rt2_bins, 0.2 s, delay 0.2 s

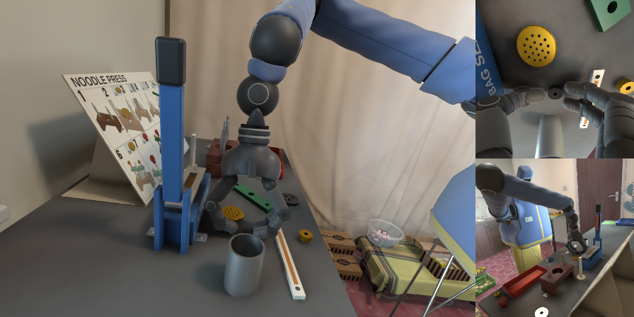R 581 77 14, -9 21 -97, -97 -23 4, 29, tips 0 -27 159, 15 25 160, -15 25 161. Base. Camera 525 463 316, 21 -91 -36, -96 -27 12

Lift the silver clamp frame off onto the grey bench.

0 133 126 154 126 128 128 193 128 123 128 128 133 128 128 133 128 128 128 128
